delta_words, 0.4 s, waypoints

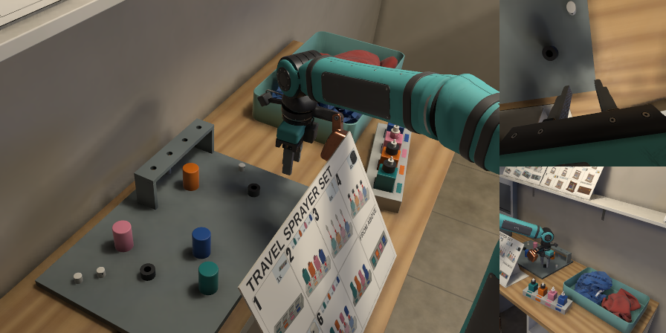R 130 731 918, 0 100 0, 42 0 91, 43. Base. Camera 824, 3 63 78, 100 -5 0

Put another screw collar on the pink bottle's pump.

R left 82 down 30 near 22 ccw 14 B500500500
